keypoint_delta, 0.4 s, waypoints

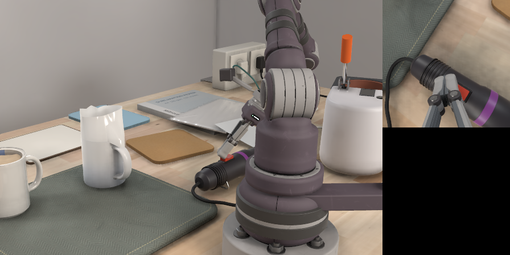R 67 366 929, -57 82 -2, -4 0 100, 0. Camera 1340, 0 33 94, 100 0 0

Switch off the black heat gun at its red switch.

R499499500502502500502502500
